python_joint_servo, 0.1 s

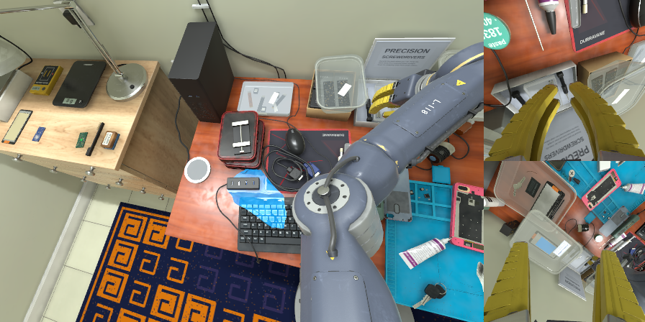R joints 88 62 -88 114 124 -110 79, 512 -364 289, 0 0 -100, -15 99 0, 110. L joints 59 -13 -77 58 62 -106 70, 660 -164 77, 41 14 -90, 46 83 33, 19. Camera 388 185 665, 38 9 -92, -24 -95 -19
right.servo_j([1.535, 1.088, -1.543, 1.996, 2.171, -1.914, 1.372])
right.gripper.move(0.110)
left.servo_j([1.021, -0.223, -1.348, 1.005, 1.079, -1.842, 1.217])
left.gripper.move(0.019)

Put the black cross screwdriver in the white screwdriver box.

left.servo_j([1.023, -0.180, -1.321, 1.172, 1.168, -2.021, 1.342])
left.gripper.move(0.031)
